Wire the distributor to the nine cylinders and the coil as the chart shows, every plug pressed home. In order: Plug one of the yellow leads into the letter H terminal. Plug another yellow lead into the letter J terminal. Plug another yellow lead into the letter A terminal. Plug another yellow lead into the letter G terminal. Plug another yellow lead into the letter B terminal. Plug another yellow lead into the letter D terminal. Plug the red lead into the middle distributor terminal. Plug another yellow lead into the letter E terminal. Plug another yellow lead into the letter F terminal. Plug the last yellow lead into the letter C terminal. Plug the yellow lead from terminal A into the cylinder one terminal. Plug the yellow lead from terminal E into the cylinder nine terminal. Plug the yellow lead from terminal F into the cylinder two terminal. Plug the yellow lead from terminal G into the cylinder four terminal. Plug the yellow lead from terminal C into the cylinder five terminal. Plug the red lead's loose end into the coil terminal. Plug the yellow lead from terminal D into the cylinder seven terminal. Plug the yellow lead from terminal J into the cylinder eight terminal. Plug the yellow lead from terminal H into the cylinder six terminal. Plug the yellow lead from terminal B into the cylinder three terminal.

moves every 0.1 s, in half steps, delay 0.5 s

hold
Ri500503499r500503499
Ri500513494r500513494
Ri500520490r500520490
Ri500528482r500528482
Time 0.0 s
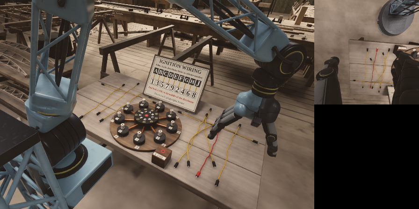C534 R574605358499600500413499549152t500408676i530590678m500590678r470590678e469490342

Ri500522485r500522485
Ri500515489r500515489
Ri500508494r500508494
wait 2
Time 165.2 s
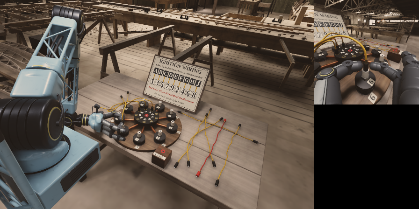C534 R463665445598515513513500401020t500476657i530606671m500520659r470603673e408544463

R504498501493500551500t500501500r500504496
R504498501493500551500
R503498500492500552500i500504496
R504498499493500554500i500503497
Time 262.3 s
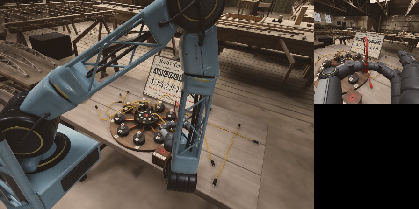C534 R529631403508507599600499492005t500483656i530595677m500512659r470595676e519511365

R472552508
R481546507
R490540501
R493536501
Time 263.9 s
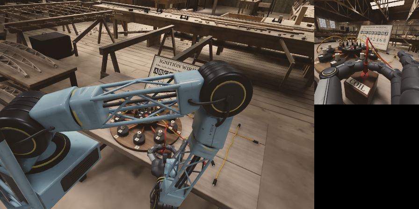C534 R518666405505500600600500495005t500483656i530595677m500511659r470595676e541553350

R500508500
R500508500
R499510501
R500514500
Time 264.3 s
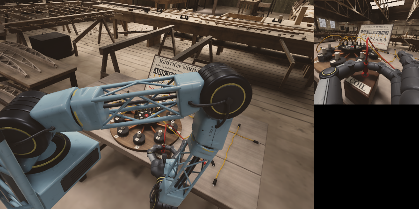C534 R518668406505500600600500495005t500483656i530595677m500511659r470595676e541555351

R500516500e503518506
R500516500
R500512500
R501510499
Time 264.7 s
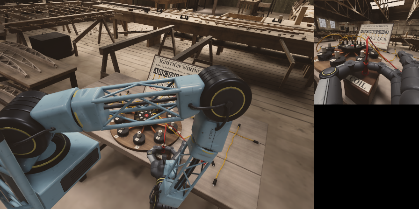C534 R517669406505500600600500495005t500483656i530595677m500511659r470595676e541557351

hold
Rt500515492m500475483
R500510500
hold
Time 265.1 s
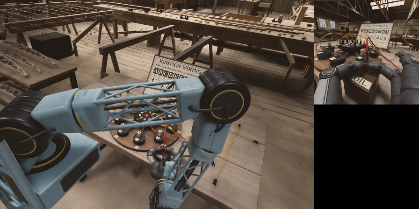C534 R517671406505500600600500495005t500483656i530595677m500511659r470595676e542559351

hold
R500506500t500508496m500486492
R500502500t500500499m500499500
R500500500t500499500m500500501
Rm500501500
R500500500494500500500t500499500
R499500501489500500500m500501499
R500500503482500501500t500495499i500502499m500505499r500502499
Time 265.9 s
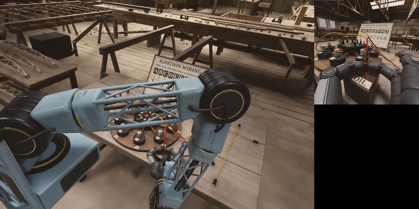C534 R517671406505500600600500495005t500483657i530595677m500511659r470595676e542559351

R500500503476500501500t500491500i500515491m500511499r500516492
R500500503470500501500t500488501i500517491m500512500r500519489
R499500501466500499500t500493501i500517490m500508501r500518489
R500498500462500501500t500499501i500516489m500503501r500512491
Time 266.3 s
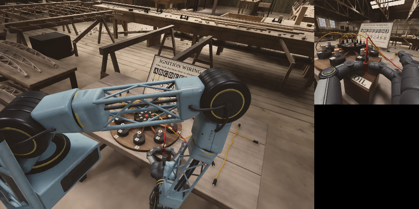C534 R518671406505502600600500495009t500481657i530595677m500513660r470595676e541558352

R500498503458500502500i500511491r500512491e446402574
R500500503452500502500i500509492r500509492
R499500504449500502500i500504496
R499498504449500502500i500503497r500502498
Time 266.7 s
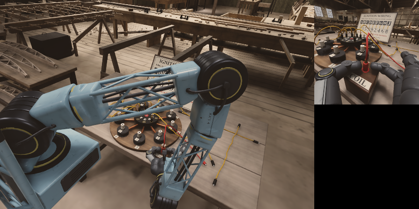C534 R517672406505518598600500495024t500474657i530606671m500522659r470607671e538547358

R500498503446500502500i500503497r500505496
R500498503446500502500r500505496
R499498504446500502500i500503497
R500500503449500502500i500503497
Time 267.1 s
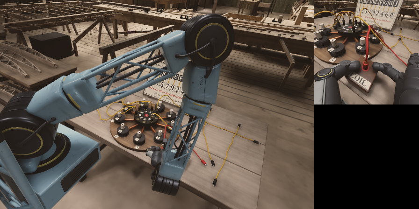C534 R517673406504547588600500495029t500473657i530620661m500525660r470623659e528528372

R500500506450498500500
R499500504453498501500i500505496
R500498503456500501500i500506495
R501498501462500501500
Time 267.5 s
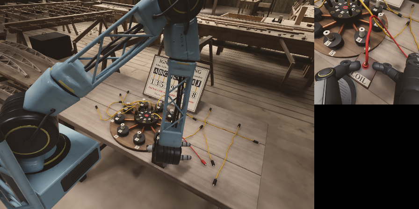C534 R517673406503575566600501495029t500473658i530617663m500525660r470624658e509508388

R501500504466500502500i500505496
R501502504470498501500i500505496
R501502504475498500500i500505496
R499502501479500501500i500504497
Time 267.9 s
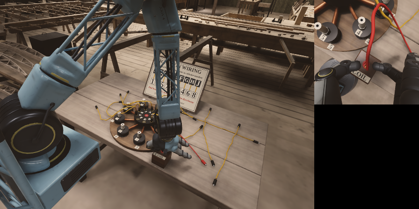C534 R517674406501593536600501495029t500473658i530616665m500525660r470623658e491497398

R500502503483500500500
R499502501489498500500
hold
hold
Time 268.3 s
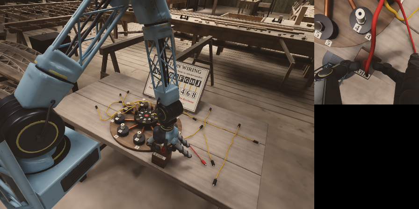C534 R517673406500599513600501495029t500473658i530621660m500525660r470623658e481495406

R501500499
Rt500501500m500499500
Rt500505500m500495500
R500498497
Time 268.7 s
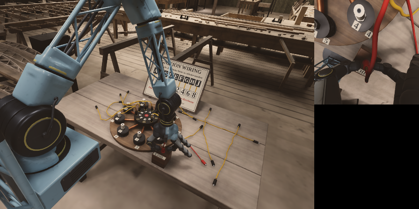C534 R517674406500600501600500495029t500473658i530624658m500525660r470623658e472498418

Rm500495500
Rt500503500m500495500
Rt500503500m500495500
Rt500503500m500495500
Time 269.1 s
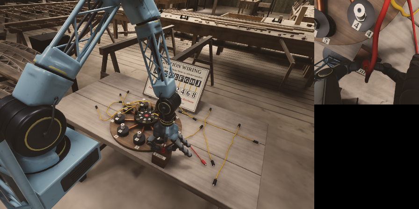C534 R517674406500600500600500495029t500473658i530624658m500525660r470623658e472498419

Rt500504500m500495500
Rt500504500m500495500
Rt500501499m500497499
Rt500507495i500498502m500487492r500498501
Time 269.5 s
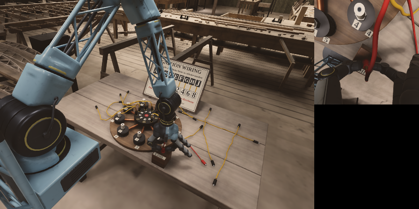C534 R517673405500600500600500495017t500478658i530624658m500518660r470623658e472498419

Rt500513491i500494505m500478485r500495504
R499500499t500516490i500491508m500475482r500492507
Rt500517491i500491507m500474483r500493505
Rt500516491i500492506r500494504
Ri500493505r500495503
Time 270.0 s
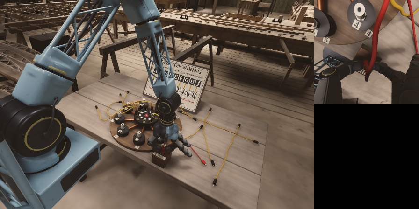C534 R517673405500600500600500495011t500480658i530624658m500514661r470623658e472498419

Rr500492505
R500496500r500492505
R499492499i500501499r500492504
R499488499
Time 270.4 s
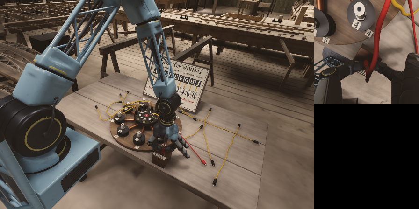C534 R517674405500600500600500496008t500482657i530613667m500513659r470613667e472498419

R500484500m500473482r500496502
R499480501r500494503
R497476500
R497474500
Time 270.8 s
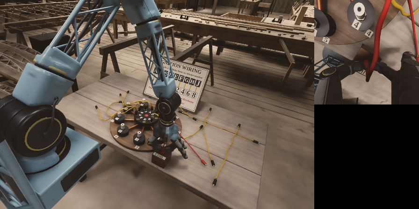C534 R517673405500600500600500496008t500482657i530606671m500513660r470604672e472498419

R499474501500502500500
R497468508500506500500
R494462517500514500500
R490456530499522501500
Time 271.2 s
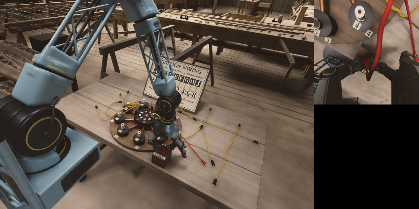C534 R517671405500600500600500495008t500483657i530603673m500513660r470599674e470496418

R485450542499532501500e419490528
R482446551500538500500e410490528
R481446558500540500500e412492524
R479448562500544500500
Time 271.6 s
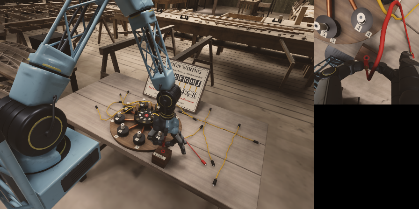C534 R517665406500600501600500493008t500483657i530603673m500513660r470595676e464493417

R478448566499546501500
R475448572499548501500
R475450577500550500500
R473454579500552500500
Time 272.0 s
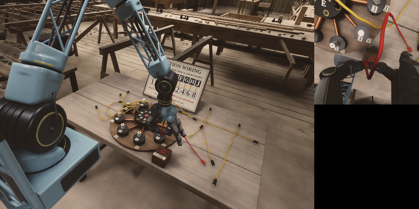C534 R514653415500600501595500468007t500483657i530603673m500513660r470595676e448490422

R473456582500552500500e422522525
R473462584501552501500e426530530
R472472583501554501500e434534533
R472482580500554500500
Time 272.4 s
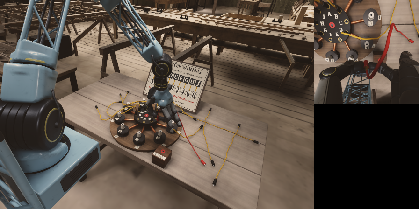C534 R509641430500600500578500437007t500483657i530603673m500513660r470595676e430489425

R474494577500554500500
R476510570501552501500
R479526562501548501500
R482542551501540501500
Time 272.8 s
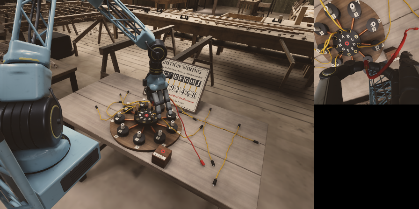C534 R503632447500600500548500412007t500483657i530603673m500513660r470595676e413493430

R487556538501532501500e488554539
R492566527500524500500
R497570514501516499500
R497566508503508500500
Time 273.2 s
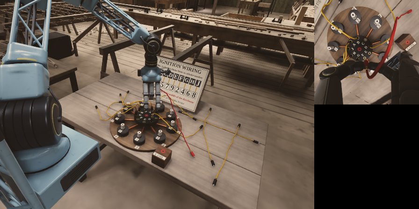C534 R498632463500600500510500400007t500483657i530603673m500513660r470595676e401502438

R500560503503504500500
R501554501e509532521
R499544501500500500500t500515492m500473481r500499500
R499534499t500517490
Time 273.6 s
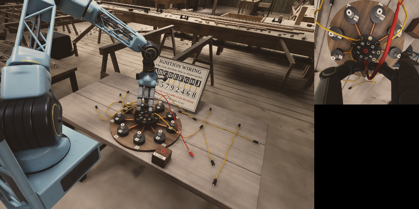C534 R495645471500600499488499401007t500483657i530603673m500513660r470595676e398514446

R501524499
R501518499
R500512500
R500510500
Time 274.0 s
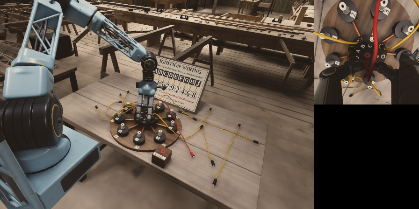C534 R495657472500600500485500401007t500483657i530603673m500513660r470595676e401521452

hold
hold
R500502500
hold
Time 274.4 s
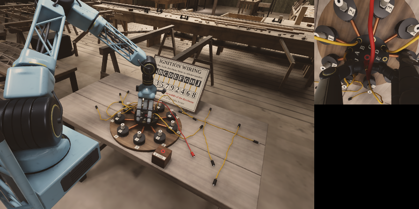C534 R495662471500600500485500401007t500483657i530603673m500513660r470594676e402524454

hold
hold
R501508496496500499500
R500514494493500498500
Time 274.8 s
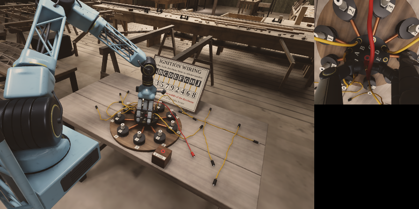C534 R495663472500600500485500401007t500483657i530603673m500513660r470594676e403525454

R499516496
R500516497497502500500
R503516497497502500500
R503514500
R501512501
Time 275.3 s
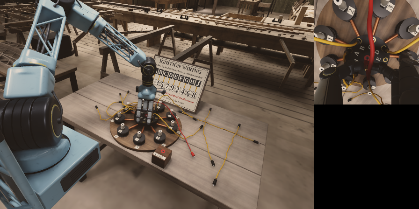C534 R495663471500600500485500401007t500483657i530603673m500513660r470594676e402525454

R500514500
R500518500
R501520499
R501520499
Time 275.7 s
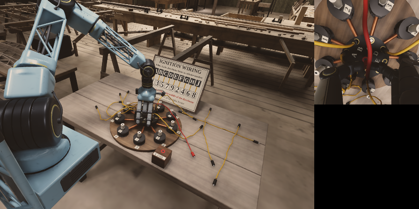C534 R495666470501600497485497401007t500483657i530603673m500513660r470594676e402528456

R500522500
R500520500
R501516499
hold
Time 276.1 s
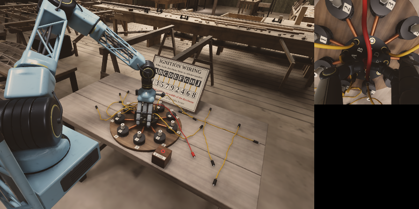C534 R495668470501600497485498401007t500483657i530603673m500513660r470594676e402529456

hold
R501506499e497514506
R501500499
R501500499
